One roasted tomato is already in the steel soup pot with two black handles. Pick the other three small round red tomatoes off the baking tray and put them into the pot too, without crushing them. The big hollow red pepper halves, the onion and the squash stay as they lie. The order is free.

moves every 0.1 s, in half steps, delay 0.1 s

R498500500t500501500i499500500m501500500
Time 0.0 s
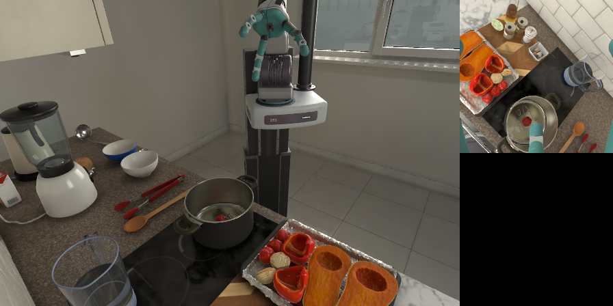C529 R521522388484559421404508526119t500431623i559534623m441534623e541478488

R498514498t500512500i490494500m510494500
R500538496502498500500
R501566494506496503500t500511500i491495500m509495500
R503592492508494503500t500501501i498499501m502499501
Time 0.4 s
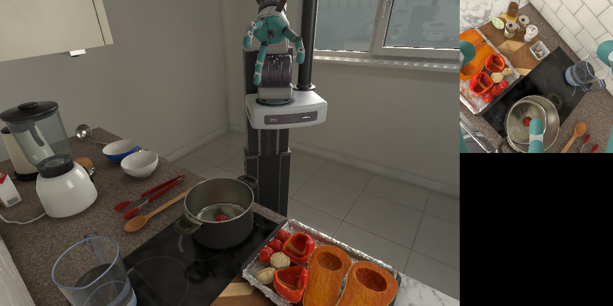C529 R521529388484560422403507525100t500443623i549529624m451529624e540478485

R505608490508494503500t500509502i486492502m514492502
R505616490508494503500t500499499i498499499m502499499
R507616491510494503500t500500499
R507618493510494503500t500498499i503502499m497502499
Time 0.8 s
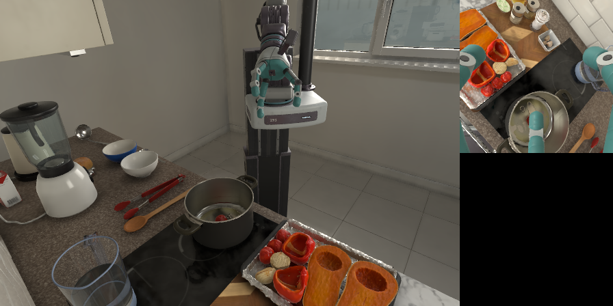C529 R522551386486564425402504521091t500445624i544525624m456525624e538479472

R507616493510494503500t500511500i487493499m513493499
R505612492508494503500t500501500i501501500m499501500
R505598494508494503500t500499499
R504578496506496501500
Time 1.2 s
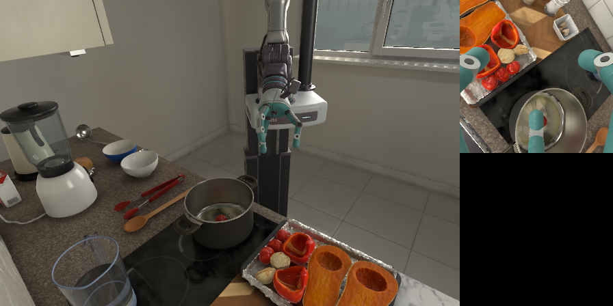C529 R524574384488568428401500517087t500448624i543525624m457525624e535485453

R502548498504498500500
R500520500
hold
hold
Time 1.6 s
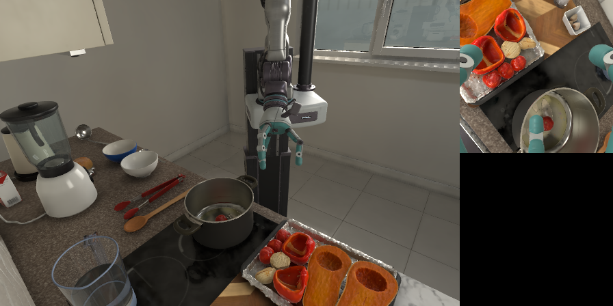C529 R524580384489569429401500516094t500446623i546527624m454527624e534489447

hold
hold
hold
hold
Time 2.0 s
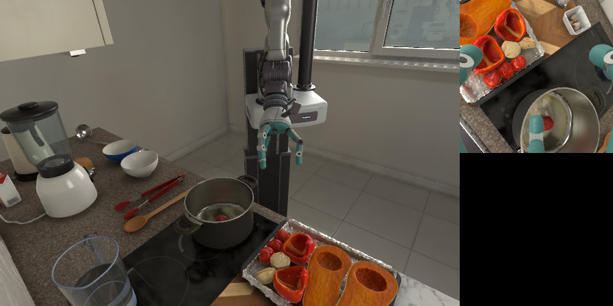C529 R524580384489570429401500516094t500446623i546527623m454527623e534488447

R496498500
hold
R498500500
hold
hold
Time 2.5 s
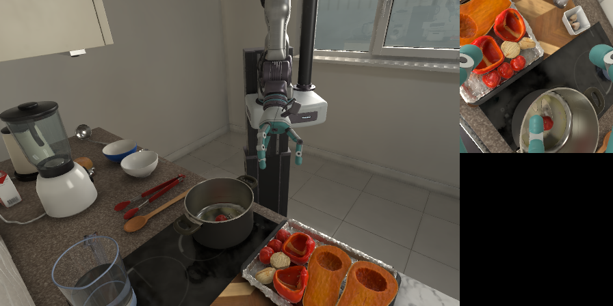C529 R524580384489569429401500516094t500446623i546527623m454527623e534488447

R499506492499494506500t500509501i495497500m505497500
R500512484499488512500t500514501i490494500m510495500
R504526478498482518500t500513500
R508540481498476522500i490494500m510494500
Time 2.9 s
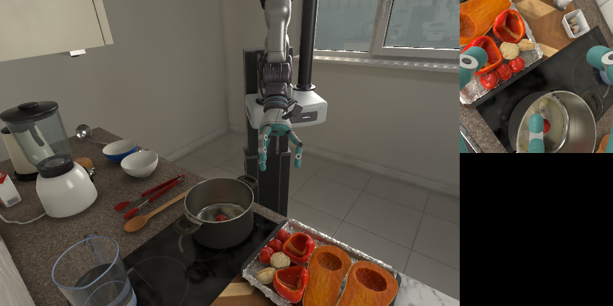C529 R525581382489568428401495510079t500455624i541524624m459524624e534491444

R511554489495472526500i490494500m510494500
R512564499495472528500t500502500i496498500m505497500
R513572511495472530500t500504500i496497500m504497500
R514578520495472530500t500504500i497498500m503498500
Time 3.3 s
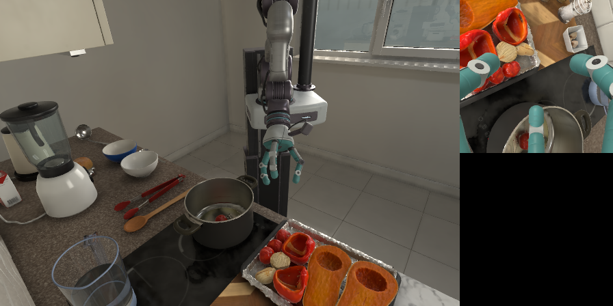C529 R527593380490565424403477492062t500460623i532519624m468518624e533502431

R515584526495474530500t500505500
R517590532497474528500i496497499m504497499
R516590536497474528500t500510498i488493496m513493496
R516584536495476526500t500501500i500500499m500500499
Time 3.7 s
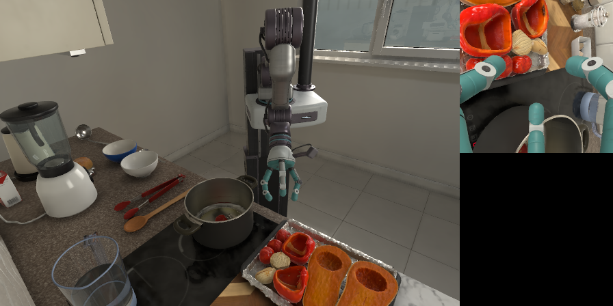C529 R530610385492561421413457476053t500465623i528516623m472516623e533523417

R513568532496482522500i502501500m497502500
R508548523496486516500
R503526514i503502501
Rm499501501
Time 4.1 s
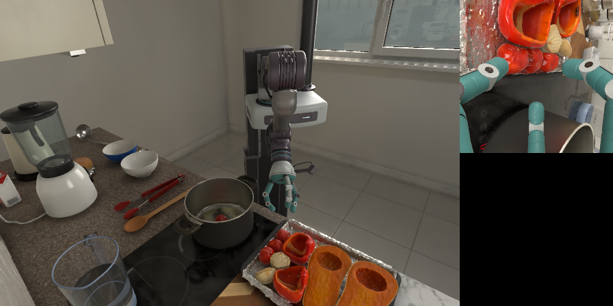C529 R533623390494558418423445467052t500466623i528516622m471517623e534539412

hold
hold
R499510490t500503500i497498500m503498500
R498524478502500500500t500508498i490494497m510494497
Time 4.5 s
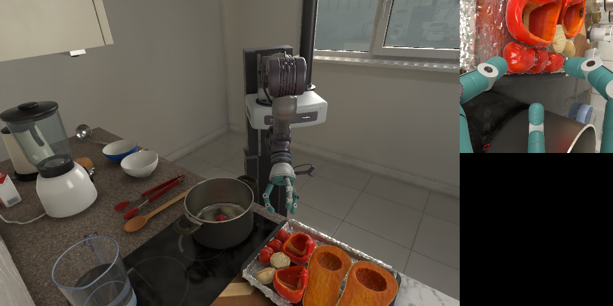C529 R533623390494558418424445467054t500466623i529517623m471517623e534540412

R496536465t500504499i496497499m505497499
R496540461504500500500t500499500i501501500m499500500
R496538461t500497501i505503502
R497530468
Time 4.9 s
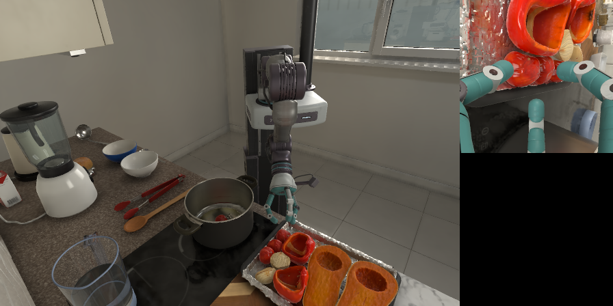C529 R533631383494559419424445466044t500470623i525514622m475514622e534544411

R497520476
R498514484
R497506492
R498502498
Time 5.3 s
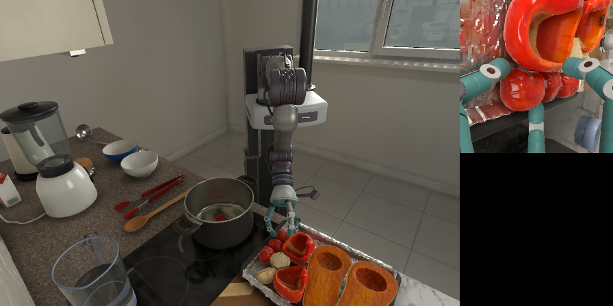C529 R532635378494559420424445465049t500469623i527516623m473516623e534546411

hold
hold
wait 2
R500498504
hold
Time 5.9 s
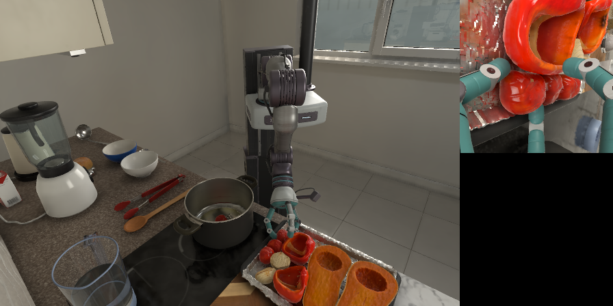C529 R532635378494559420424445465049t500469623i527516623m473516623e535546411

hold
hold
R498500502t500510500i495497500m509495500
R498502502
Rt500505500m504498500
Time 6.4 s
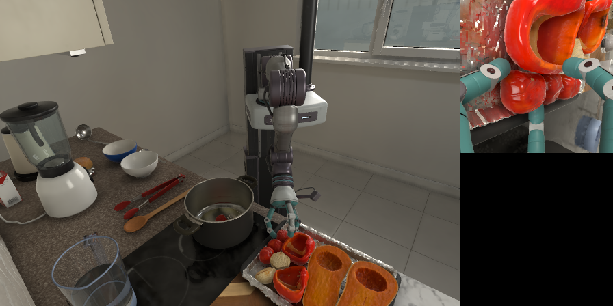C529 R532635378494559420424445465044t500472623i526515623m475515623e535546411

Rt500498499i495497499m499501499
Rt500501499i497498500m502499499
Rt500507498i495497498m507496498
R499490506t500509498i495497498m509495498
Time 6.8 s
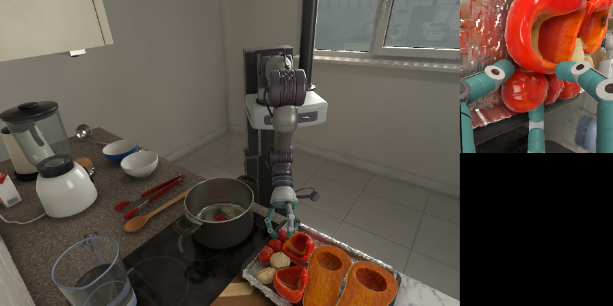C529 R532635378494559420424445465041t500472623i521512623m475515623e534546411

R499476514
R496456522500502498500i498499499
R489440527500506496500
R475420528499514492500
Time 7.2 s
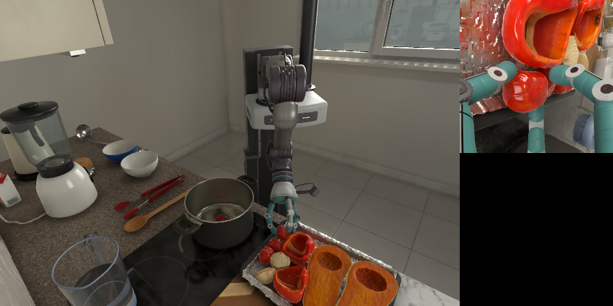C529 R532629381494560420423446466035t500474623i517510621m475514623e534539412

R459408524497522486500
R442408516498528484500
R427422510498534484500
R415446509496536483500
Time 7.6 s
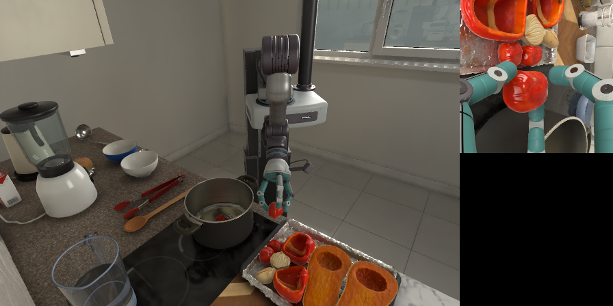C529 R525614385488560421415452477035t500474623i517510621m475514623e530525417

R409466508498538484500
R405484508500538484500
R403492508500538484500
R402500510501536486500
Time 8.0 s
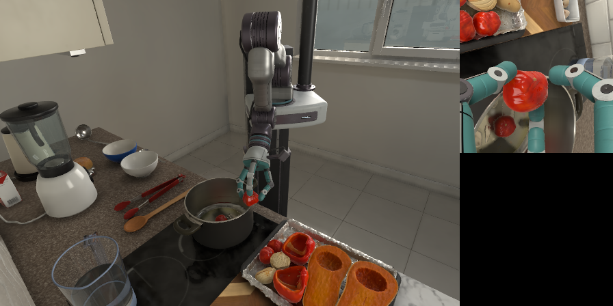C529 R506606386474561425407464503035t500475623i517510621m475514623e518514425

R406504510501532488500
R421506508501526492500
R441506506500518496500
R465504504
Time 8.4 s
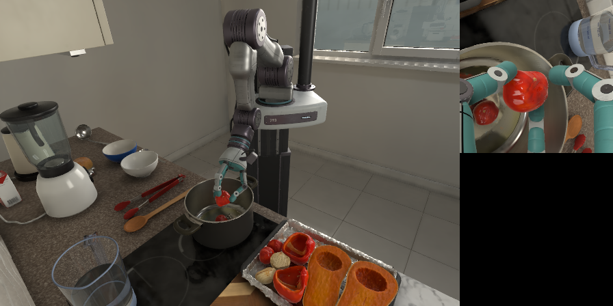C529 R489607388464564432407471522035t500475623i517510621m475514623e510514429

hold
hold
hold
R500518504
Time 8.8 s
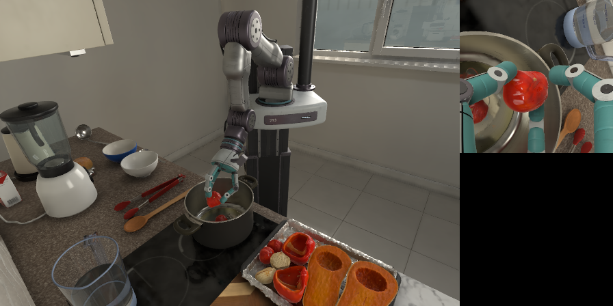C529 R486607388463564433407471524035t500475623i517510621m475514623e509514429

R499538506
R497562506502500500500
R497578506504500498500
R498588504506500497500
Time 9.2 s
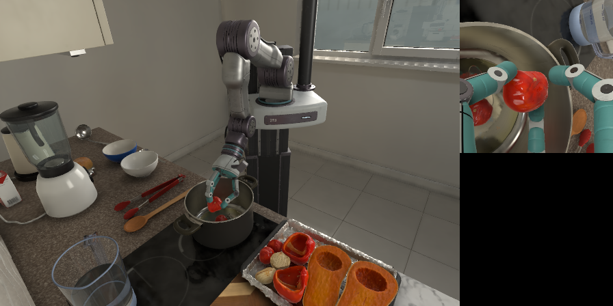C529 R486616389462565434407471524035t500475623i517510621m475514623e506525425

R496586500506500497500m509496497
R496574498508500497500m509496497
R496558498508500497500m509496498
R498540498506500497500t500506499m509496498
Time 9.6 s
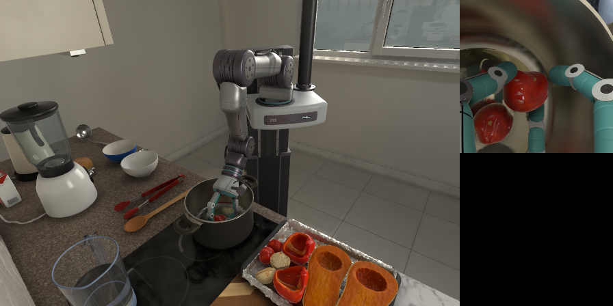C529 R485633388464569437407472523035t500475623i517510621m476514623e504538422

R500528500m509496498
R500514500502500498500m509496497
Rm509497497
Rm509497497
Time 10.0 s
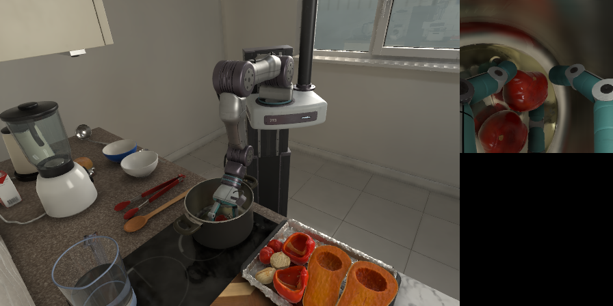C529 R485638388465571439406473522035t500474624i517510621m476514623e504541421

Rm508497498
Rm508497498
Rt500503499m504498499
Rt500499500m501500500
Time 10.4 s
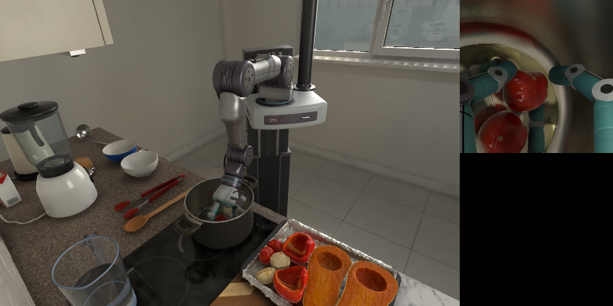C529 R485638388465571439406473522035t500474624i517510621m476514623e504541421

Rt500498500i502501500m498501500
Rt500496500i504502500m496502500
Rt500493500i508505501m494503500
Rt500494499i509505501
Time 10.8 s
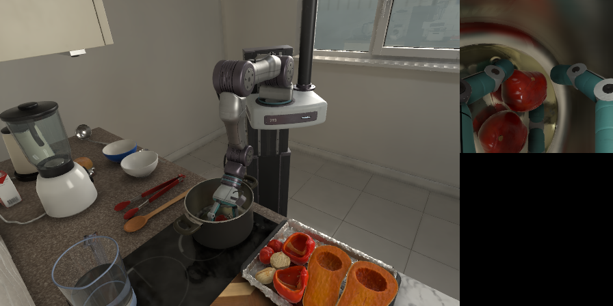C529 R485638388465571439406473522043t500470624i520511621m472516624e504541421

Rt500497499i508504501m499501499
Rt500500499i505503501
Rt500501500m502499500
hold
R500490502
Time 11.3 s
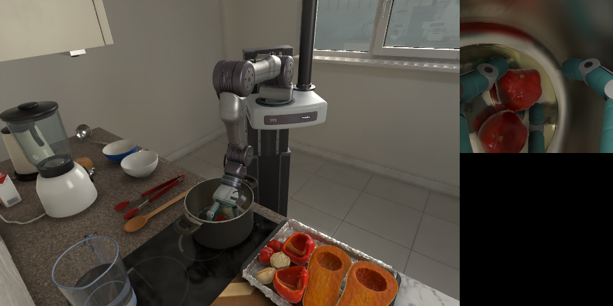C529 R485638388465571439406473522051t500467623i527516623m471517623e504541421

R502474504
R505450507
R511428509
R521410508498494502500
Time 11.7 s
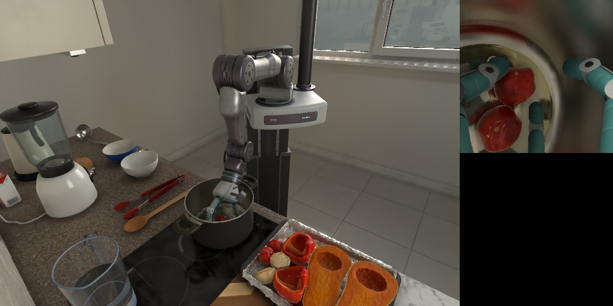C529 R485631389465571439406473522051t500467623i527516623m472516623e505532423

R535398508495488508500
R550404505495480514500
R560418502494472519500
R567438497494468521500
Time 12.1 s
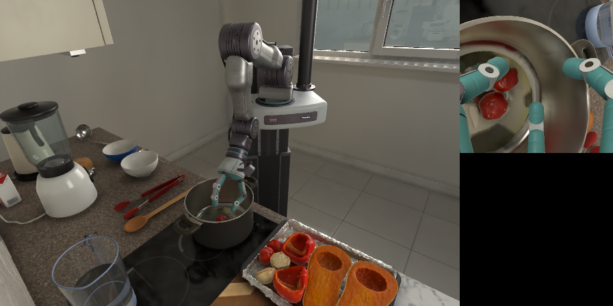C529 R493612390467567434406467513051t500467623i527516623m472516623e512516427

R571454491492466521500
R577472490492466521500
R579486490494464519500
R579508490498464518500
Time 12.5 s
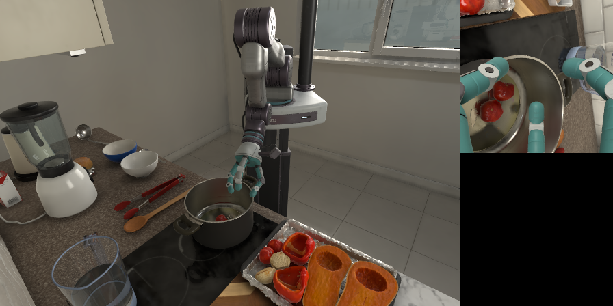C529 R508603389474559424412454494051t500467623i527516623m472516623e521514424

R577534490502464518500
R569560491502466518500
R555580492502470518500
R539582496503478512500
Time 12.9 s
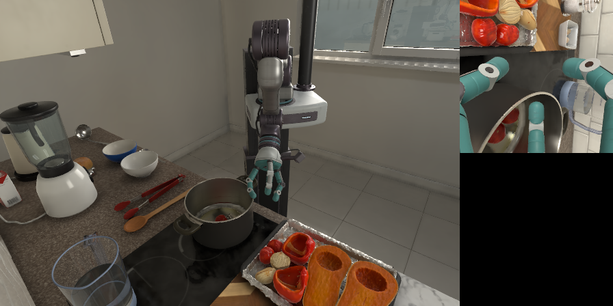C529 R523611387486557419423443473051t500467623i527516623m472516623e529527416

R524568499501488506500
R514542501500494502500
R506518503
hold
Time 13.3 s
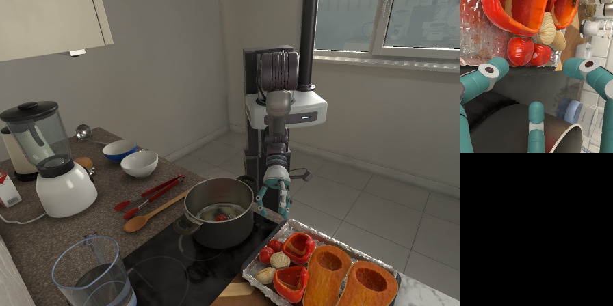C529 R528623386490557419428439467051t500467623i527516623m472516623e531538413

hold
hold
R496510485506500499500t500503499i498499500m504498499
R493522467510500499500t500509498i490494498m511494497
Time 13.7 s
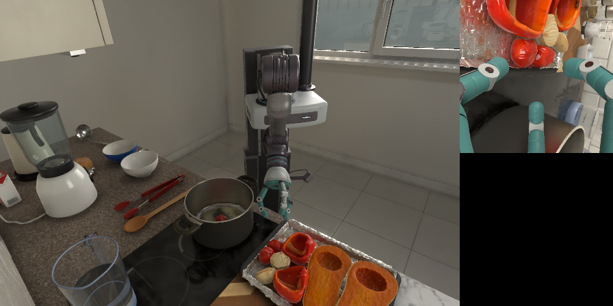C529 R528624386490557419428439466051t500467623i527516623m472516623e531537413

R491532453512500499500t500504500i496498500m505497499
R492538447512500497500t500509498i489493497m511493497
R493538449512500497500t500497501i504502501m495503501
R494534457
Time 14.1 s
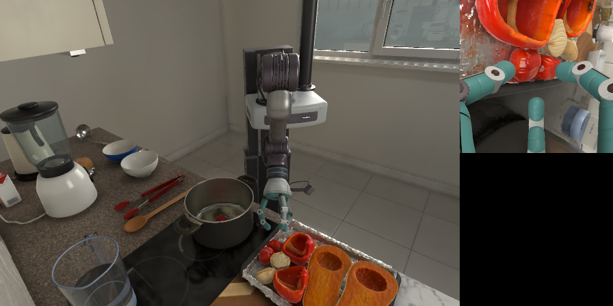C529 R526631376490564424427443461033t500475622i520511621m481511621e531538413

R495526469
R496518481m496502501
R497508492
hold
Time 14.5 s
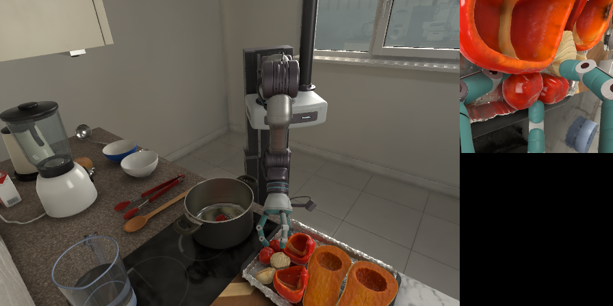C529 R526636370491566425427444460045t500471623i525515623m474515623e531542412

R498500500
Rt500498500
hold
Rt500509500i492495500m509495500
R498502500t500503500i496498499m504497499
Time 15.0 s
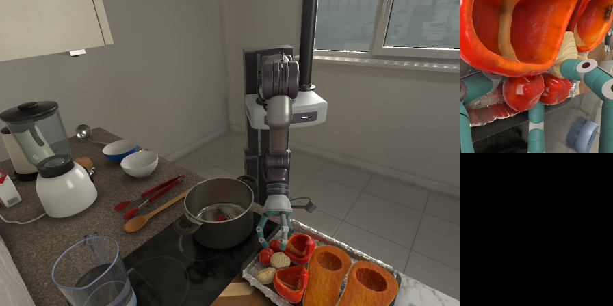C529 R526636370491566425427444460044t500471623i525514623m474515623e531542412

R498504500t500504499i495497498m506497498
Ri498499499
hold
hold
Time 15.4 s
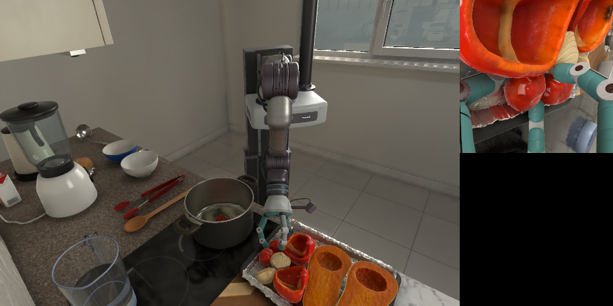C529 R526636370491566425427444460038t500473622i520511622m476514623e531542412

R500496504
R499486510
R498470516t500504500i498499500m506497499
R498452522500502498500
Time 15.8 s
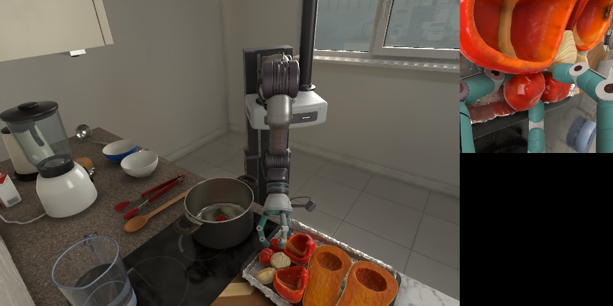C529 R526634371490566425427444460038t500473623i519511622m476514622e531539412

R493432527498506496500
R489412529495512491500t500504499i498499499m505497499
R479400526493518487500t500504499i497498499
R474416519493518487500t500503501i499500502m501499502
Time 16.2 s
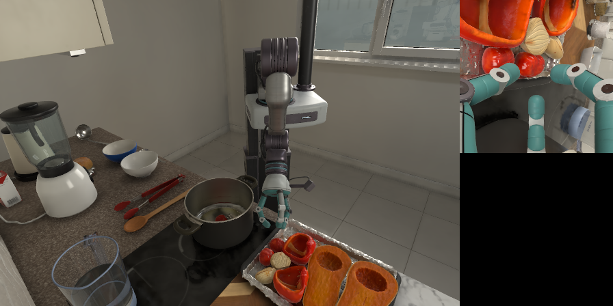C529 R524617376489565424422447467027t500478622i517510621m483510621e530524417

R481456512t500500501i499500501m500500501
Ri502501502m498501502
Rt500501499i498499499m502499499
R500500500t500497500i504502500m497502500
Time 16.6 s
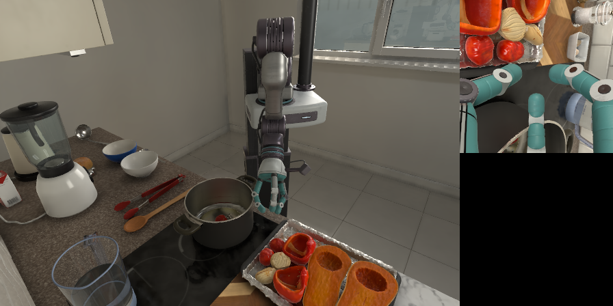C529 R522612378487564424419449471027t500479623i517510623m482510623e529519420

R505498511498498502500t500489500i511506500m490506500
R511496525496496504500t500488501
R520506542495492506500
R525520551493490507500
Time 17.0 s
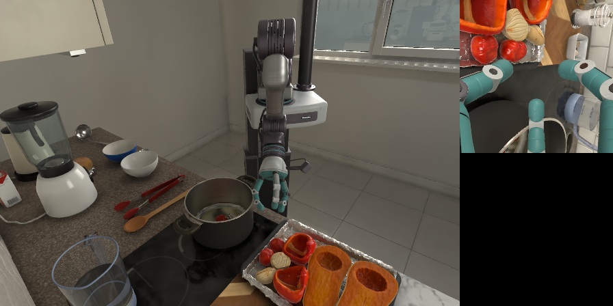C529 R524612382488562422421447470048t500469623i526515623m474515623e530520419

R525536549493488509500
R520548540493490507500
R513548530496494504500
R508540519498496502500
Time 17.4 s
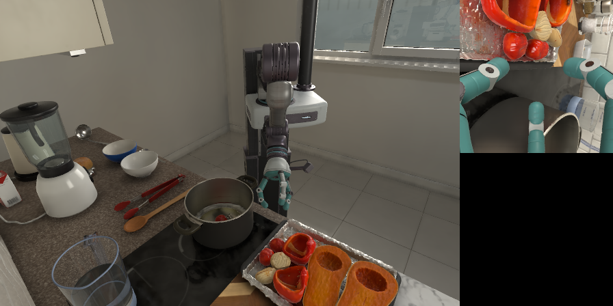C529 R529620390490558419425442468051t500467623i528516623m472516623e531535413

R505524511
hold
hold
R498500502
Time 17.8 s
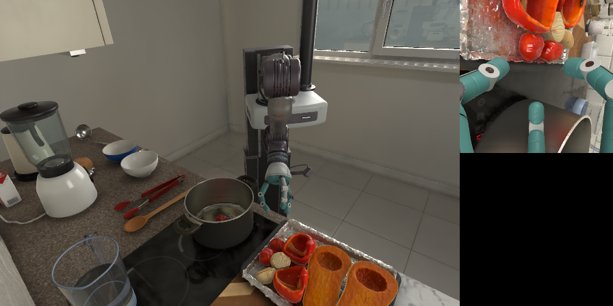C529 R529623391491558419426441467051t500467623i528516623m472516623e531540412

hold
R496502496t500502500i499499500m502499500
R496512477502500500500t500506499i493496499m507496499
R494524457504500500500t500502500i498499500m502499500
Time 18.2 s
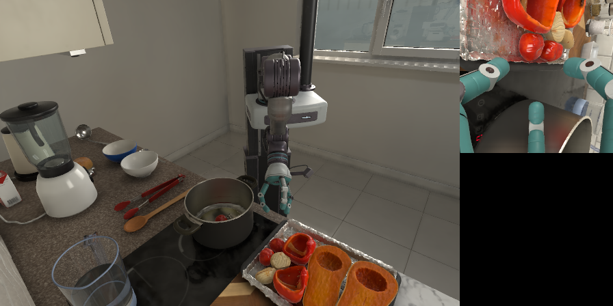C529 R529624390490558419426441467048t500469623i527515623m474515623e531540412

R492532441506500499500m499500500
R491536437506500499500
R490538439504500498500i502501500
R492536447t500499500
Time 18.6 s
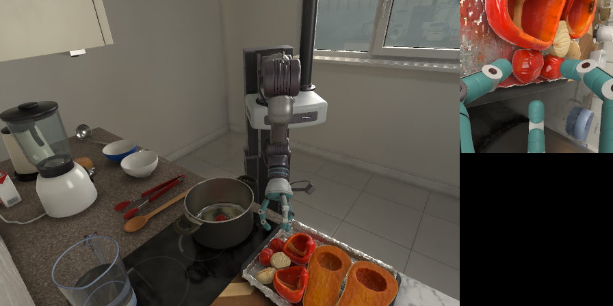C529 R528632377491561421426443465046t500470623i526515623m474515623e531541412

R494526461502500500500
R496516477
R497508492
hold
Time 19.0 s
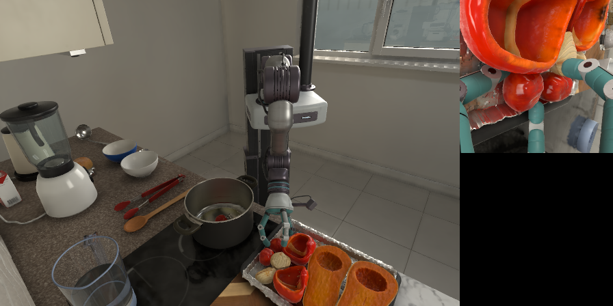C529 R527636371491561422426443464047t500470623i527515623m473515623e531544412

hold
Rt500501500i499499500m502499500
R498498502t500507500i493496500m507496500
Rt500503499i495497499m505497499
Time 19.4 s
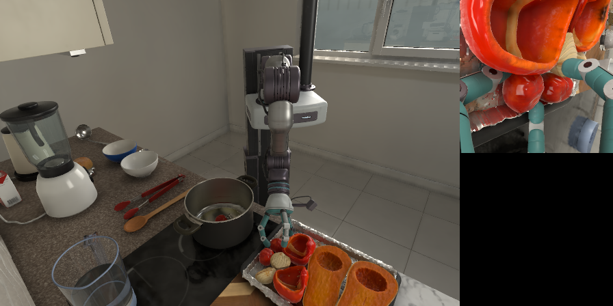C529 R527636371491562422426443464046t500471623i526515623m474515623e531544412

Rt500504499i495497499m505497499
Rt500506499i495497499m507496498
hold
Rt500506499
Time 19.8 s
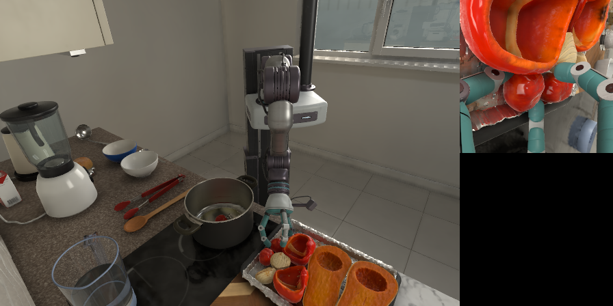C529 R527636371491562422426443464038t500473623i519511622m476514623e531544412

R500496502
R499490506t500504499i501501500m505497499
R499478512
R498462520500502498500
